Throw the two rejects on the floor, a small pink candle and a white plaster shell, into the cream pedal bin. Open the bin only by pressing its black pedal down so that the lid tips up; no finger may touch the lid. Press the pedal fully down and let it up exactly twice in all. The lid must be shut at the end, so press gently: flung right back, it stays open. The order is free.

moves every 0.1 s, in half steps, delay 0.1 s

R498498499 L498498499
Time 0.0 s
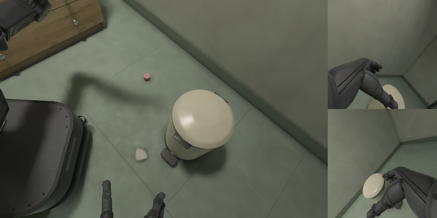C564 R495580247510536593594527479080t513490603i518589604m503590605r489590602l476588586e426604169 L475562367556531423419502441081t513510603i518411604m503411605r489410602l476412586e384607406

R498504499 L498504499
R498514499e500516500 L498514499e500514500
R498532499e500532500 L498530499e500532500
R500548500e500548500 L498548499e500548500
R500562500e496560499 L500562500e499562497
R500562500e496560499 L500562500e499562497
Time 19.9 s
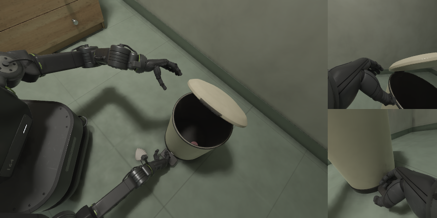C564 R517715289506562578598509484030t513518604i517561605m503561605r489561602l477563592e433668214 L519624340565557451433515428070t512502605i518420606m503420606r489419602l477418589e428648383

R500482500
R500476500
R500470500l499500500
R498468499
R497468497
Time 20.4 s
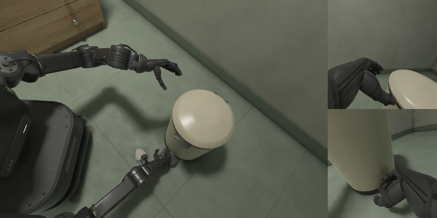C564 R517712289506562578598509484030t513518604i517561605m503561605r490561602l477563592e433667213 L519624340565557451433515428070t512502605i518420606m503420606r489419602l477418589e428648383

R492468491
R483462482498498499500
R469456471497494497500
R455462462492488493500t500494501i500506500m500506500r500506500l500506500
R443482456485478489500t500488501i500511500m500511500r500512500l500512500
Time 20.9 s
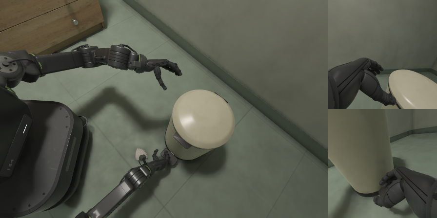C564 R515705286506563578598509485030t513518604i517561605m503561605r490561602l477563592e431667208 L519624340565557451433515428070t512502605i518420606m503420606r489419602l477418589e427648383

R433502453480470485500t500484500i500516500m500515500r500514501l500513499
R428512451476466482500t500482500i500515500m500517500r500517500l500512497
R425516452475464481500t500482499i500517499m500518500r500515500l500512495
R425518452474464483500t500483496i500516496m500517497r500517497l500511494
R430516456476464484500t500489496i500511496r500512497
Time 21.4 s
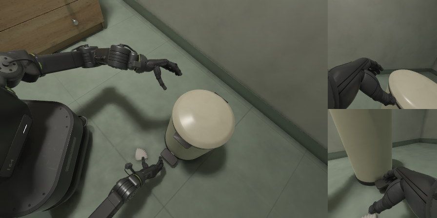C564 R502704277500572569600498502075t513496605i517583606m503583606r490582603l477582589e426664192 L519624340565557451433515428070t512502605i518420606m503420606r489419602l477418589e427648383

R437514461479468487500i500506497l500505497
R447510468483474488500i500504498m500502499r500503499
R461508477486482491500
R473504485491488495500l500503498
R486502491l499503498
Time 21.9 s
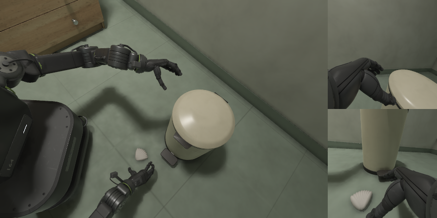C564 R490707269495582557597490523080t513485601i517591604m503594603r490595600l477590584e423659182 L519624340565557451433515428070t512502605i518420606m503420606r489419602l477418589e427648383

R493500496498496499500
R498500499
hold
hold
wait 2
R500498500
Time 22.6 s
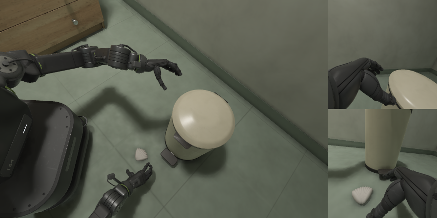C564 R488707268494583555596489526080t513485601i517591604m503594603r490595600l476593582e422658181 L519624340565557451433515428070t512502605i518420606m503420606r489419602l477418589e428648383

L497496501
hold
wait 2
R501508511
R503518524
R505532544500498500500
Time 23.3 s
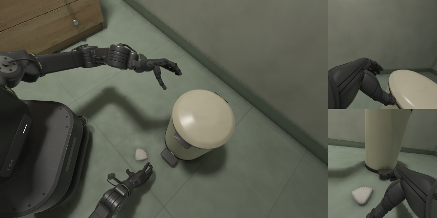C564 R488708269494583556596489526080t513485601i517591604m503594603r490595600l476593582e422658181 L519624340565557451433515428070t512502605i518420606m503420606r489419602l477418589e427648383

R508544559
R509554570500496500500
R508560572t500503502i500498501m500498502r500497502l501495504
R505560563t500506503m500495503r500495503
R500556551m500495502r500495502
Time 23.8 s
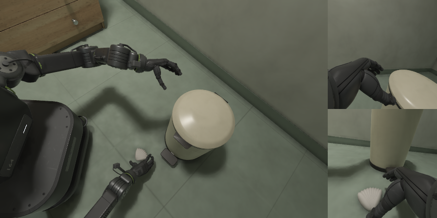C564 R490718281493583556595490528080t512486602i517589604m503593604r490593601l476590584e426664192 L519624340565557451433515428070t512502605i518420606m503420606r489419602l477418589e427648383

R499548535t500507502i500497501m500498500
R498538525t500502501i500498501m500498500r500497500
R498528514t500503501i500498501r500497500l500498501
R498520508t500516503i500492502m500493501
R499512502t500501500i500499500m500497500
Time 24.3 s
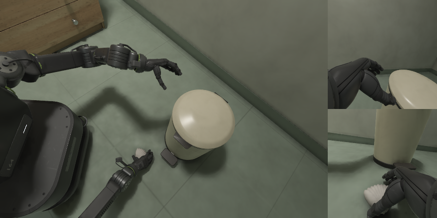C564 R490727287493583555595490528080t513493604i517586605m503588605r490587602l477586586e426669201 L519624340565557451433515428070t512502605i518420606m503420606r489419602l477418589e427648383

hold
Rt499493498
Rt499493498
Rt498494498
hold
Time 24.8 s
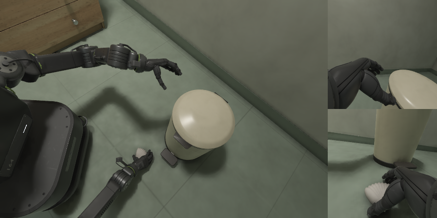C564 R490727287493583555595489528079t514494604i517585605m503586605r490587602l477586587e426669202 L519624340565557451433515428070t512502605i518420606m503420606r489419602l477418589e427648383

Rt499503500i500498500m500499500r499496500
R498504499t499509502i500496501m500497500l500497502
Rt499515502i500493501m500496500r499492500l500494503
Rt499517502i500493501m500496500l500494503
R500502500
R500498500t498512500i500497500m500497500r499493501l500497501
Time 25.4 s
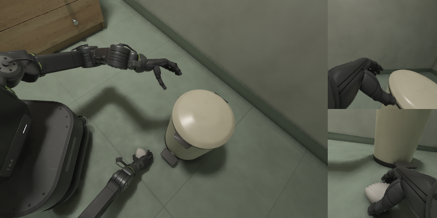C564 R490727287493583555595489528068t515499605i517578606m503582605r490584601l477581589e426669201 L519624340565557451433515428070t512502605i518420606m503420606r489419602l477418589e427648383

R500492500t498510500i500497500m500497500r499492501
R498486499t499509500i500496500m500496501r500491501l500497501
R498476499t500508499i500495499m500494500r500497501l500496501
R500466500
R500456500t499509499m500495500l500497501
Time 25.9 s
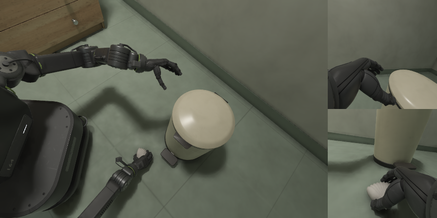C564 R490726287493583555595490528054t514508605i517572606m503578605r489580602l477576591e426669201 L519624340565557451433515428070t512502605i518420606m503420606r489419602l477418589e427648383

R500448500t499511499i500497500m500493500
R500452500i500496500r501499500
R500468500t499511499l501499500
Ri500498500
Ri500499500r500499500
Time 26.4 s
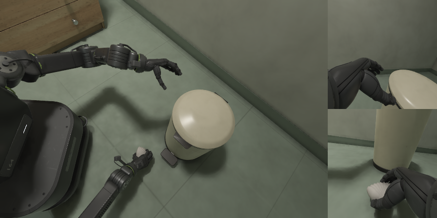C564 R490718287493583555596489528052t514509605i517569605m503578605r490580602l477575592e427667198 L519624340565557451433515428070t512502605i518420606m503420606r489419602l477418589e427648383

R500496500l501498501
hold
R500496500
R500484500m501493499l501500500
R503468499
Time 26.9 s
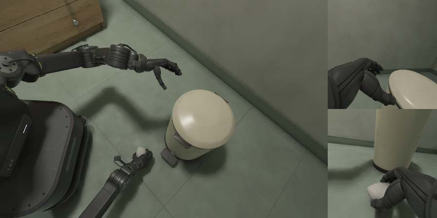C564 R490717287493583555595490528051t514509605i517569605m503578606r490580602l477575592e427667198 L519624340565557451433515428070t512502605i518420606m503420606r489419602l477418589e427648383

R517450493503506499500
R534434486504512499500
R556420476508520501500
R572408467510526501500 L499500497t500504500i500496500m500496500r500496500l500497499
R583402464513530500500 L494502487498504499500t500509499i500494500m500491500r500494500l499494497e498492508
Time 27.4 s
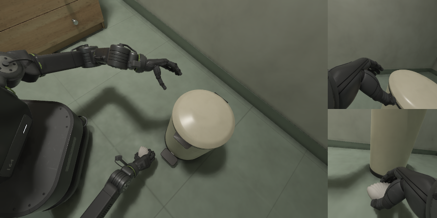C564 R494707285496582557597489523051t514509605i517569605m504577605r489580602l477576591e428664196 L519624340565557451433515428070t512502605i518420606m503420606r489419602l477418589e427648383

R586398461513532500500 L488506473497508501500i500493499r500494500e493486515
R587396459513534500500e521482507 L479510455496516501500i500496499r500494500e492492512
R585394458513534500500 L470516436496524501500e492504504
R580394455513534500500 L461524414494530500500e493518496
R577390451513534500500 L454528397494536498500i500499500
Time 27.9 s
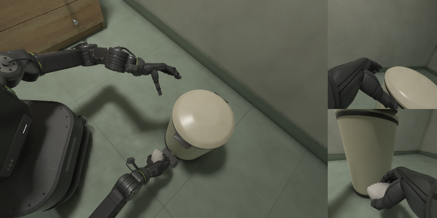C564 R511687278509577563599489500051t514509605i517569605m504577605r489580602l477576591e432660195 L516626334562557445428513432081t512511603i518412604m503411606r489410602l476412586e426647385

R571388450511534499500 L447532386492540499500
R567386448511534497500 L442532382492542499500
R564384447511534497500 L436532380492544499500
R561386448511532497500 L431532383492544499500
R553390452511530499500 L428534384492542499500e495532477
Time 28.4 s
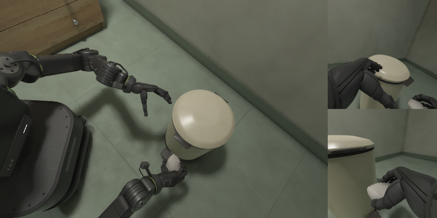C564 R527665268524571566597489476051t514509605i517569605m504577605r489580602l477576591e438653196 L506632311545553429413511453081t512511603i518412605m503411606r489410602l476412586e426653381

R547398459511526497500 L428536386492542499500e495532475
R536410467509522497500 L432546387494540498500e495536471
R528424473507518498500 L439556392494536498500e493542464
R519440479505514497500 L461576401498526499500e490548455
R515454486504510499500 L484594413e486554445
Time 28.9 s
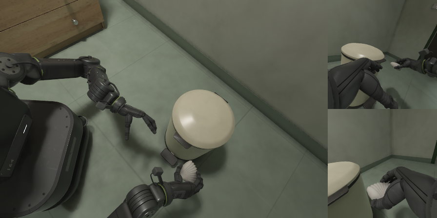C564 R536645260536566565591491459051t514509605i517569605m504577605r489580602l477576591e443646197 L491640288524550417403510478081t512511603i518412605m503411606r489410602l476412586e425660375

R509472492503506499500 L513612433504500501500e484556440
L533620452508488502500
R501494498t498511499m499493500r502499500l502500500 L550622470510478503500
L559624481511472504500
L562626491511468504500
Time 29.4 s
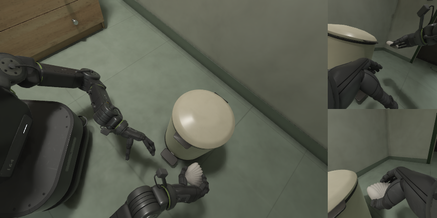C564 R538640258539565565589491455051t514509605i517569605m504577605r490580602l477576591e444643198 L493662275523552417403510479081t512511603i518412605m503411606r489410602l476412586e422671364

L561626495512466502500e475544427
L558628498512464502500e475540422
L553628498512464502500e486528428
L549626497510466503500e503514440
L547616497510468503500e524496453
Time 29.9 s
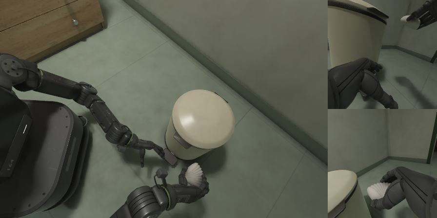C564 R538640258540565565589491455051t513509605i517568605m503578605r491581602l477576591e444643198 L506687274539558428409510459081t512511603i518412605m503411606r489410602l476412586e417679350

L546600496508476502500e533488462
Rt500510499i500499500r500499500l501500500 L542582495e531488462
L535560495503492499500e525490468
L527546494e521490473
L518538497e520490485
